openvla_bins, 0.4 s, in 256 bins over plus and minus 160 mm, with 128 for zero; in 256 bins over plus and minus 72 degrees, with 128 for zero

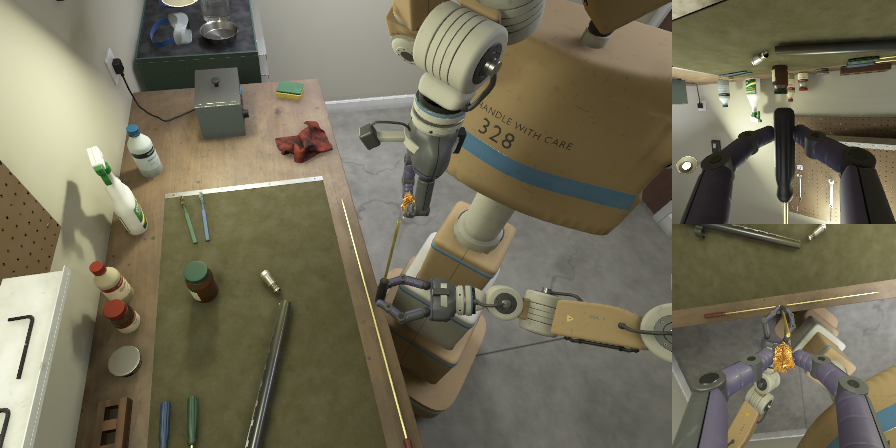R 108 -34 569, -5 58 81, -2 -81 58, 16, tips 0 -17 145, 0 16 146. L 100 154 824, -97 0 26, -15 80 -59, 13, tips 0 15 145, 0 -14 146. Camera 918, 5 -58 -81

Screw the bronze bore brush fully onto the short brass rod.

124 129 139 126 130 127 2 128 128 128 128 128 128 127 128 128 128 128 128 1 128 128 128 128 128 128
